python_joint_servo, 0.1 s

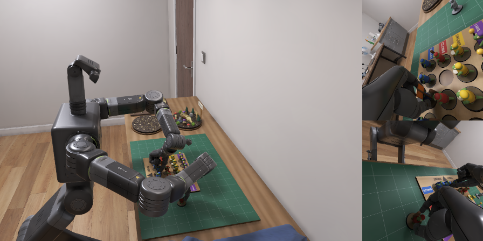R joints 84 48 -91 94 121 -81 -90, 403 -184 49, 0 0 -100, -65 76 0, 13, tips 15 27 124, 15 67 126, 6 43 74, -10 40 66, -22 39 59. L joints 96 8 -108 92 113 -107 -163, 342 54 48, -18 -5 -98, 45 -89 -4, 3, tips 15 -35 124, 15 -62 126, 7 -44 70, -10 -41 62, -22 -40 56. Torso joints 266. Base. Camera 185 -1206 875, 19 89 -41, 98 -22 -1
right.servo_j([1.472, 0.842, -1.583, 1.639, 2.103, -1.414, -1.572])
right.gripper.move(0.013)
right.move_thumb(0.015, 0.027, 0.124)
right.move_index(0.015, 0.067, 0.126)
right.move_middle(0.006, 0.043, 0.074)
right.move_ring(-0.010, 0.040, 0.066)
right.move_little(-0.022, 0.039, 0.059)
left.servo_j([1.672, 0.137, -1.883, 1.599, 1.978, -1.861, -2.848])
left.gripper.move(0.003)
left.move_thumb(0.015, -0.035, 0.124)
left.move_index(0.015, -0.062, 0.126)
left.move_middle(0.007, -0.044, 0.070)
left.move_ring(-0.010, -0.041, 0.062)
left.move_little(-0.022, -0.040, 0.056)
torso.move(0.266)
base.move(0.000, 0.000, 0.000)

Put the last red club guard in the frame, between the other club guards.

right.servo_j([1.473, 0.836, -1.609, 1.636, 2.102, -1.393, -1.582])
right.gripper.move(0.007)
right.move_thumb(0.015, 0.032, 0.124)
right.move_index(0.015, 0.062, 0.126)
right.move_little(-0.021, 0.039, 0.059)
left.servo_j([1.693, 0.099, -1.911, 1.655, 1.933, -1.840, -2.724])
left.gripper.move(0.000)
left.move_thumb(0.015, -0.038, 0.123)
left.move_index(0.015, -0.059, 0.125)
left.move_middle(0.007, -0.043, 0.070)
left.move_ring(-0.010, -0.041, 0.061)
left.move_little(-0.021, -0.040, 0.056)
